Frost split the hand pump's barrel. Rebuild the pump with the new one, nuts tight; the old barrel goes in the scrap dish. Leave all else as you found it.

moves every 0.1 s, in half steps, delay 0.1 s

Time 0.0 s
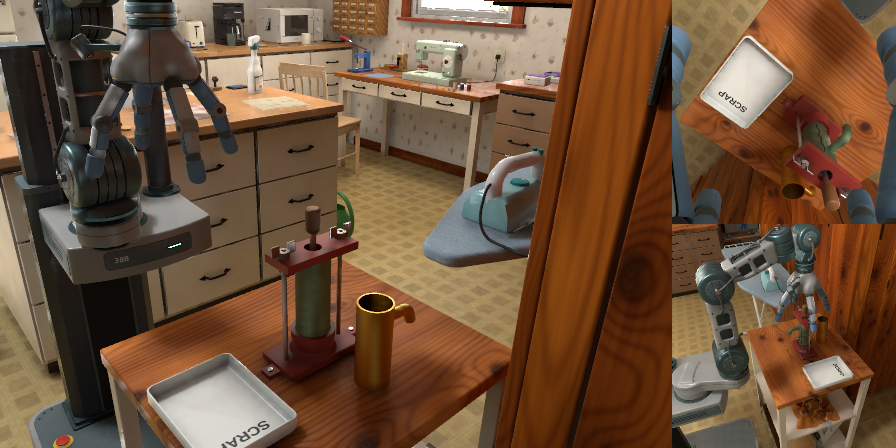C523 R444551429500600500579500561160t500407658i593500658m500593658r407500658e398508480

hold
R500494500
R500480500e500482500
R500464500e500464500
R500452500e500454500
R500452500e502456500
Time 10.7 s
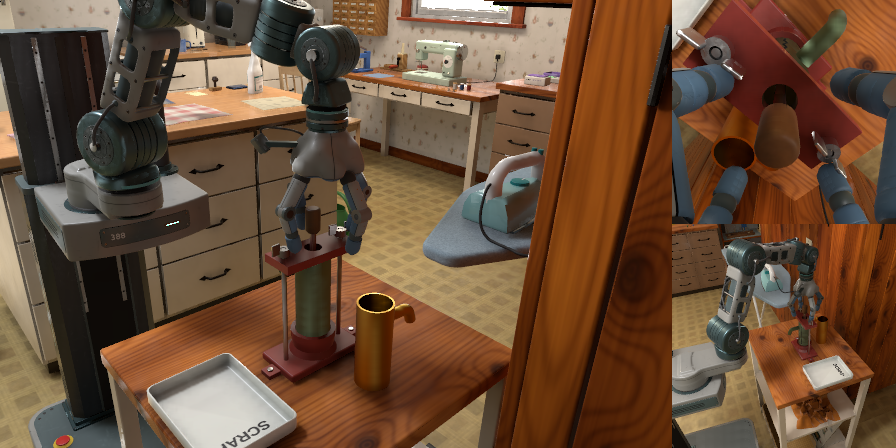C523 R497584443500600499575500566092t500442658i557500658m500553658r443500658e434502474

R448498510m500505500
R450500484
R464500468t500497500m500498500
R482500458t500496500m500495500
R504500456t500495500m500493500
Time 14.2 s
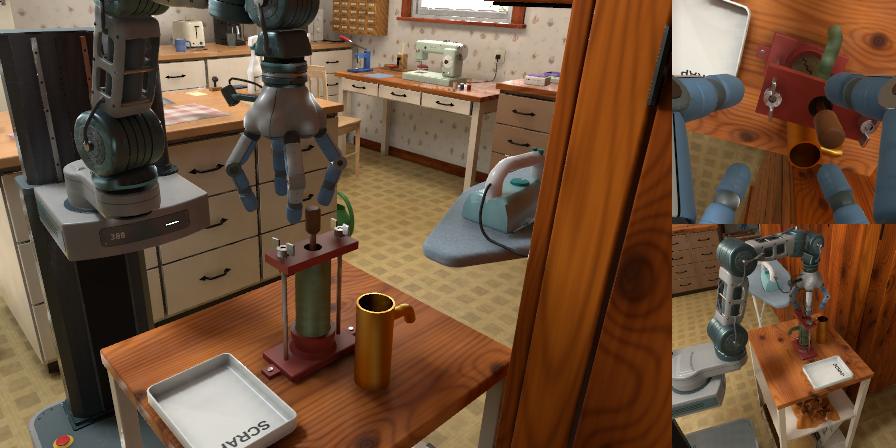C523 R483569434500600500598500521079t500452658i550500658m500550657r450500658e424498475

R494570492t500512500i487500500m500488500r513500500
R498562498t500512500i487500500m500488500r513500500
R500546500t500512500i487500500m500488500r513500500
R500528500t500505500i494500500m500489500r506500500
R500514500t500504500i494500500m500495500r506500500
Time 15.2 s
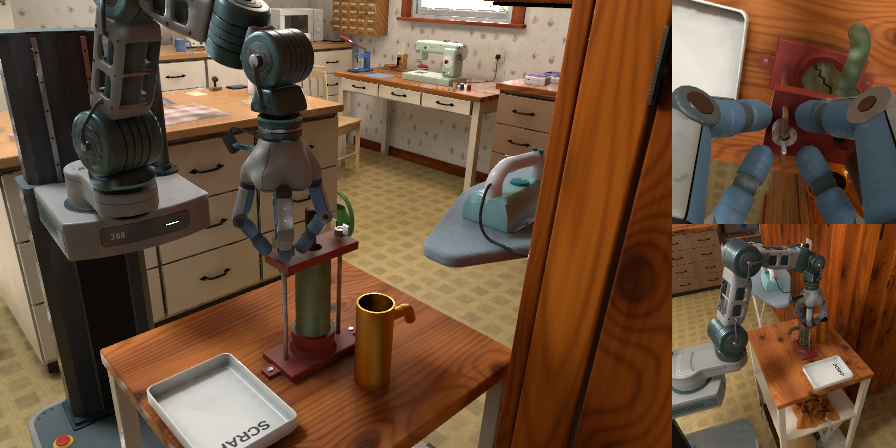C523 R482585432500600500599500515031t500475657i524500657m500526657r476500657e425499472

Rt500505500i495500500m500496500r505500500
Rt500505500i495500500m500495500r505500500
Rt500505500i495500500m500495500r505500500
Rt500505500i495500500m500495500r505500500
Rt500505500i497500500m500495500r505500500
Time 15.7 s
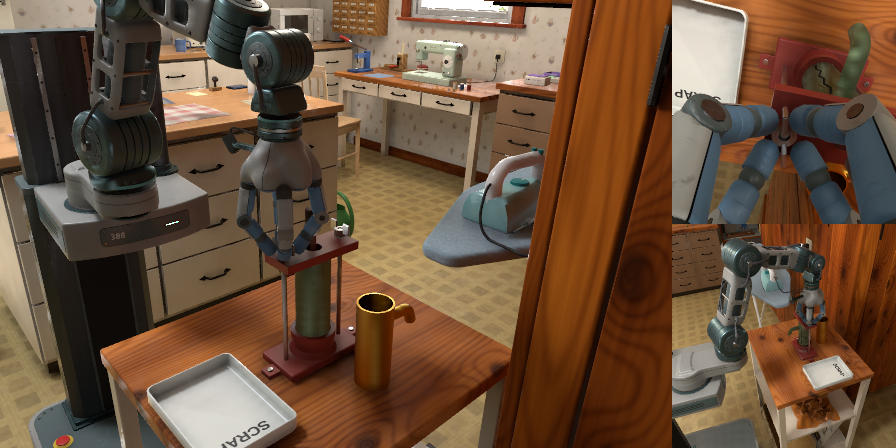C523 R482585432500600500599500515019t500482658i519500658m500520657r482500658e425499472

Rt500500499i500500499m500495500r501500500
R500502500t500502499i497500499m500498499r503500499
Rt500507497i489500495m500492496r509500495
Rt500512495i483500492m500486492r516500492
Rt500513493i480500489m500482490r519500489
hold
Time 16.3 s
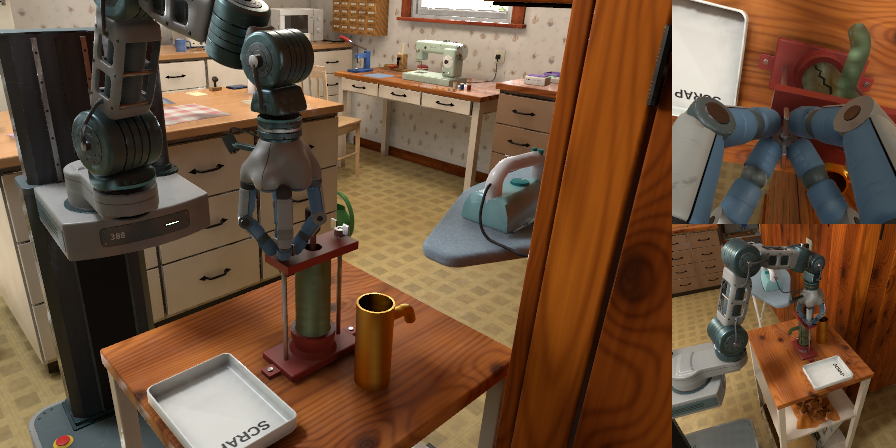C523 R482585432500600500599500515014t500484658i517500658m500517657r484500658e425499472

Ri481500490
Rt500511494
hold
hold
R500490500
R498480500
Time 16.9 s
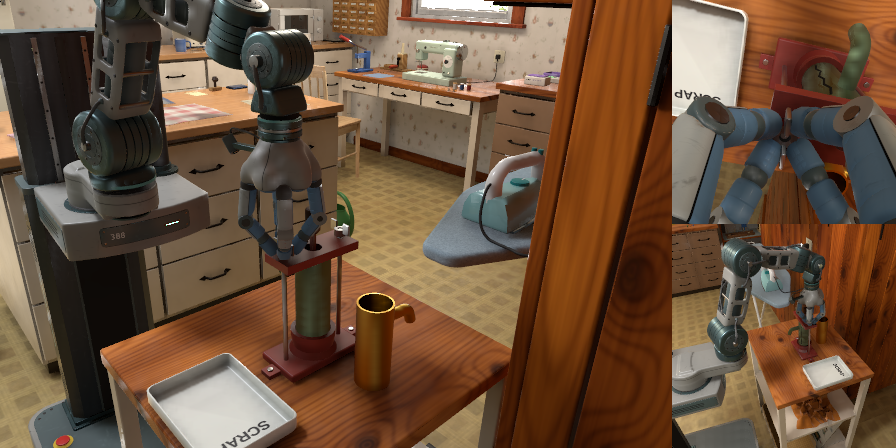C523 R482585432500600500599500515013t500485657i517500657m500516657r485500657e425499472

R498466502
R494458504
R478462512500502500500
R462476520500504502500
R448504528500506502500
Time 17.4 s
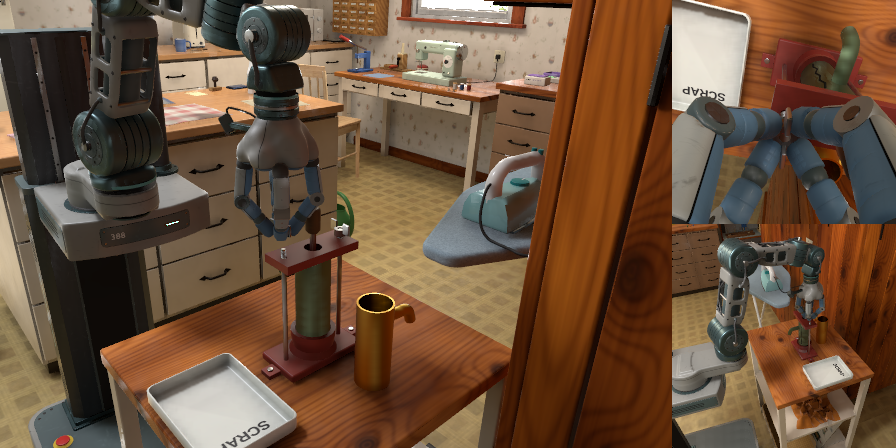C523 R480577433500600500599500515013t500485657i517500658m500517657r485500657e422498475

R442536534502508500500
R440564536502510500500
R438580536500510500500
R440590534500512500500
R444592532500512500500
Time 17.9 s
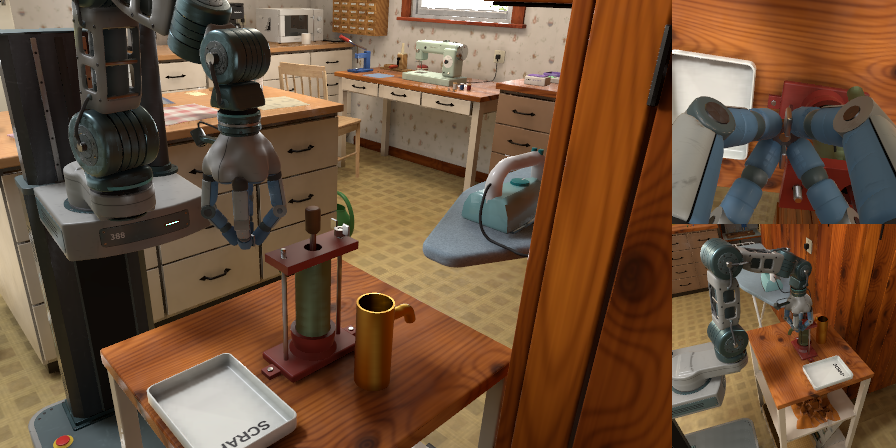C523 R465588442500600500600500507013t500485657i517500658m500517657r485500657e411495481

R450598528500512500500
R458602524500512500500
R470606516500512500500
R480604510500510500500
R490596506500506500500
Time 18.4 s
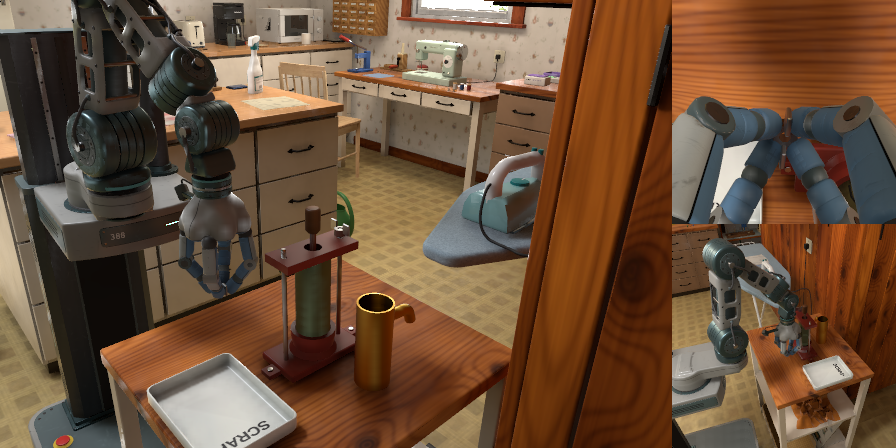C523 R453614448500600500600500496013t500485657i517500658m500516657r485500657e414496477

R496582504
R500562502
R500544500500500500500t500508496i485500492m501487493r513500493
R500526500t500503499i495500498m500495498r505500498
R500514498t500499500i501500500m500501500r499500500
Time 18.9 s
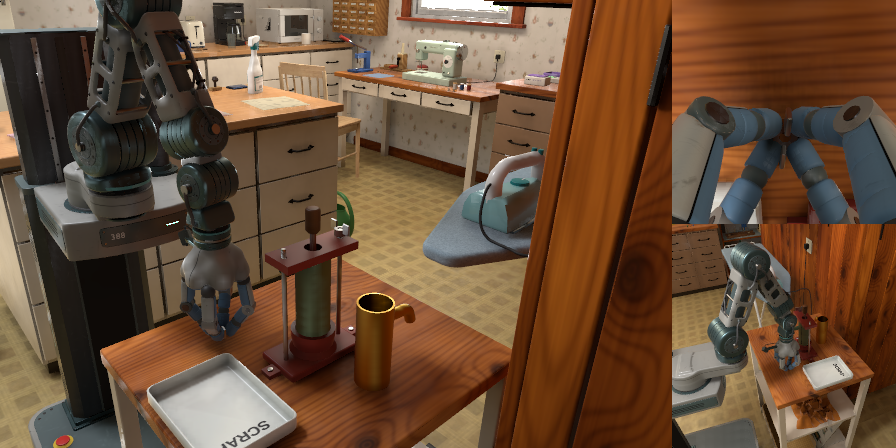C523 R452634449500600500600500493013t500484657i517500658m500517657r485500657e429503466

R502506500t500497500i503500500m500503500r497500500
Rt500495500i505500500m500505500r495500500
R500500500t500489500i511500500m500511500r489500500
Rt500491500i512500500m500508500r490500500
Ri511500499r493500500
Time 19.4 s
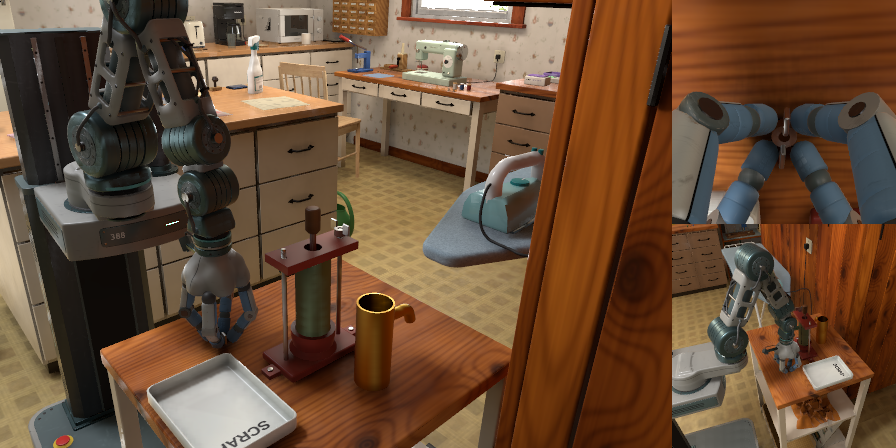C523 R452636449500600500600500493025t500478657i522500658m500522657r479500657e431504465

Rt500499500i503500500r498500500
R500494500i499500500
R500482500i497500500
R500466500
R500450500
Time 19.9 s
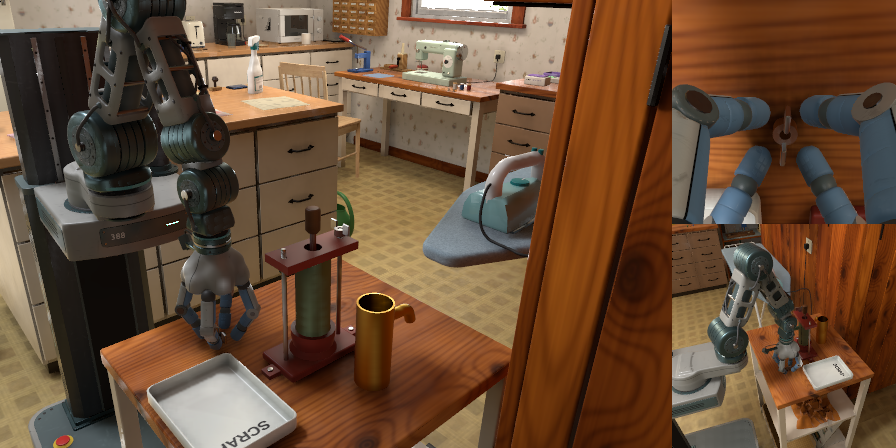C523 R452634449500600500600500493036t500473657i529500657m500527657r472500657e429503466

R500432500
R502418502
R508406504500502500500
R518398508
R532398514
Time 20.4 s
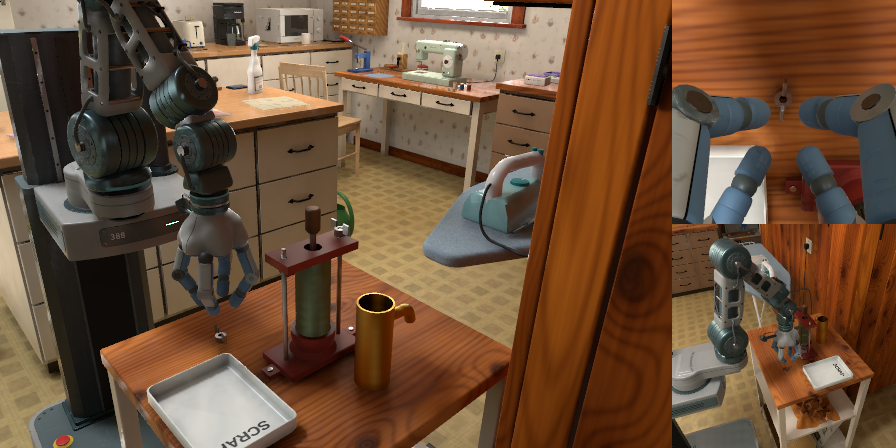C523 R453616450500600500600500493036t500473657i528500657m500527657r473500657e414496478

R544404520502502502500
R556410524502504502500
R564416528
R570420530500502500500
R572424532
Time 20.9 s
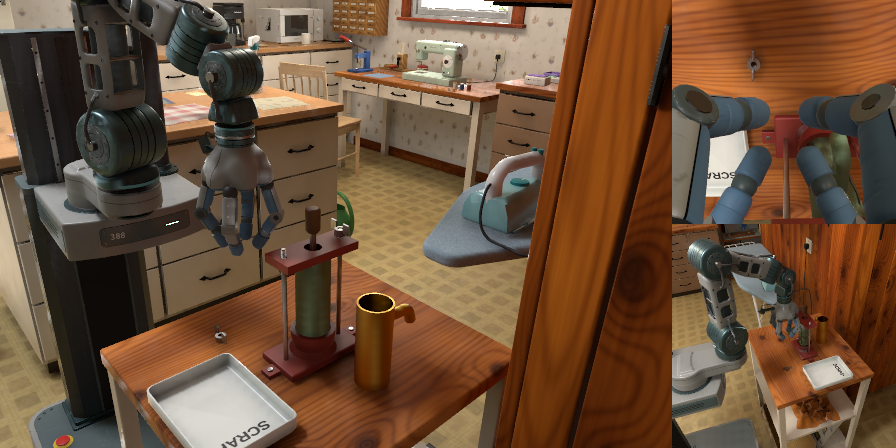C523 R464591455500600500600500490036t500473657i528500657m500527657r473500658e408495487

R574426530500502500500
R576426528
R580432514502502500500
R584442498
R584464474500502500500
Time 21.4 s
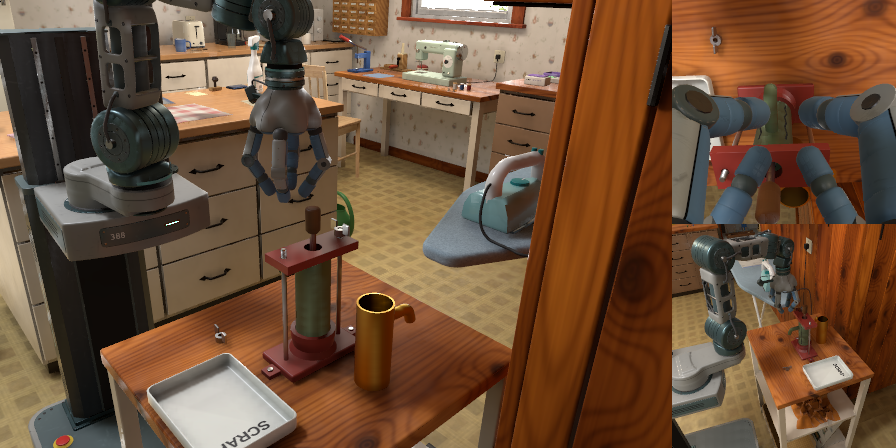C523 R483572462500600500599500489036t500473657i528500657m500527657r473500657e418495489

R578488456
R564518450
R548542456500502498500
R530560470
R516568486
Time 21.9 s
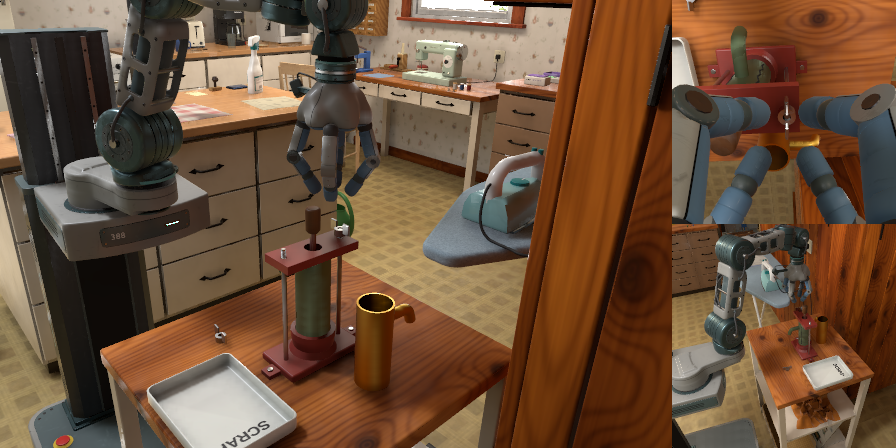C523 R501571452499600500599501488036t500473657i528500657m500527657r473500657e436500482

R506562496
R500548500t500502500i498500500m500498500r502500500
R498528500t500504500i496500500m500495500r505500500
R500516498t500504500i496500500r505500500
Rt500505500i496500500m500495500r505500500
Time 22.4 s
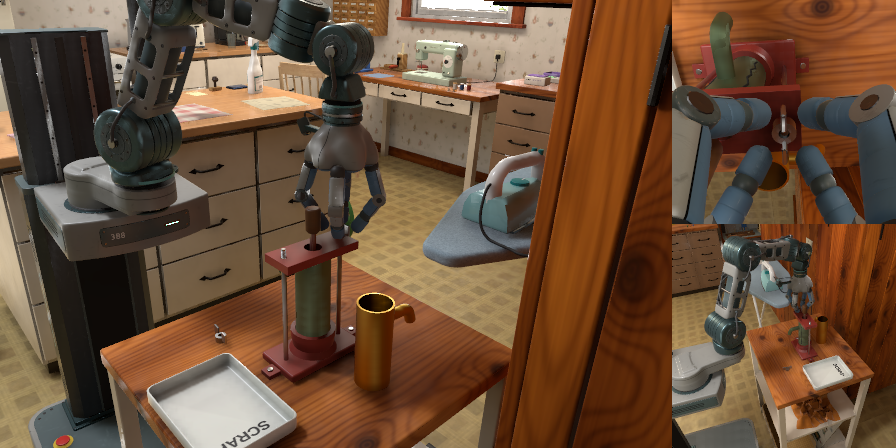C523 R503584451500600500599500487032t500474657i527500657m500526657r474500658e439502480

R500502500t500505500i496500500m500495500r505500500
Rt500505500i496500500m500495500r505500500
Rt500505500i496500500m500495500r505500500
Rt500505500i496500500m500495500r505500500
Rt500503500i496500500m500495500r505500500
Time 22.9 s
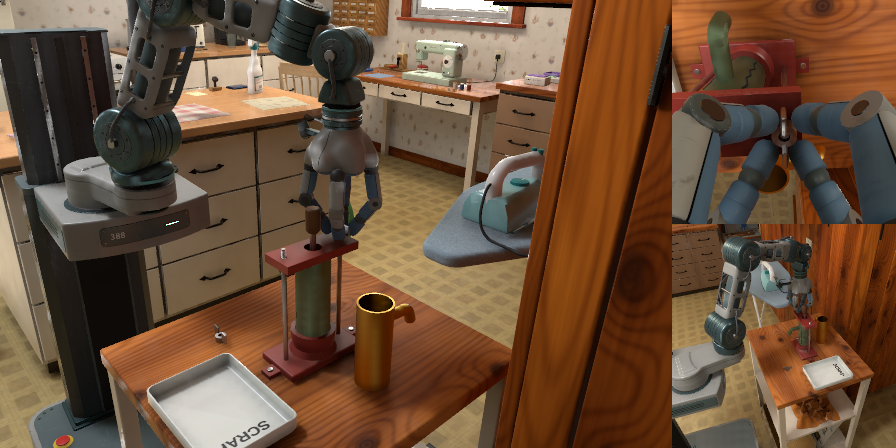C523 R503585450500600500599500487018t500482657i521500657m500519657r482500658e439502480

Rt500499500i496500501m500501500r501500500
Rt500502499i499500500m500497499r503500499
Rt500507497i493500496m500490495r510500495
R500498500t500511495i488500493m500484492r515500492
R500490500
R502480502m500486493
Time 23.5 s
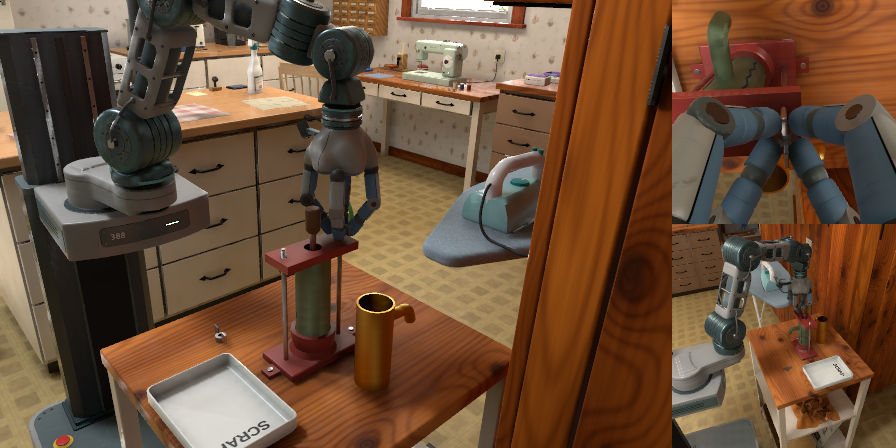C523 R503585450500600500599500487014t500484657i518500657m500517658r484500658e439502480

R506472508
R512472520
R522486538500498500500
R530508554
R534540556500498500500
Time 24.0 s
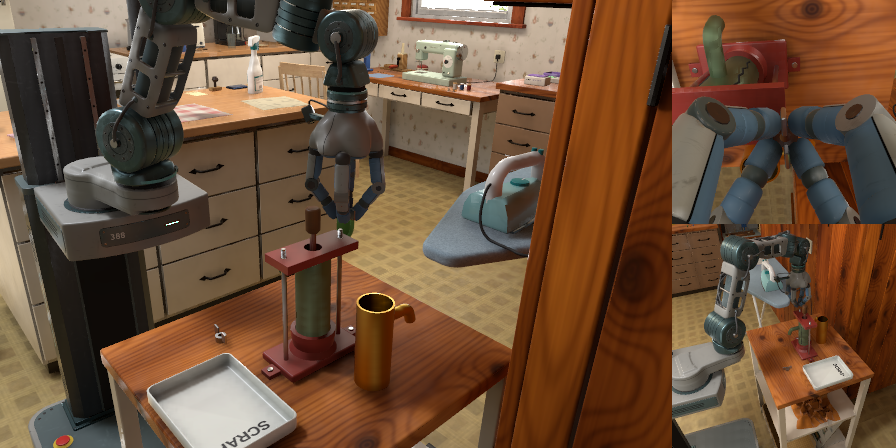C523 R505580455500600500599500488014t500484657i517500657m500517658r485500657e440501482

R532568552500498500500
R528590546500496500500i488500494m500485493
R522602540500496500500t500510495i486500492m500484491r515500492
R518608532500496500500t500511494i484500491m500482490r517500491
R514610524t500512494i483500491m500481490r518500490
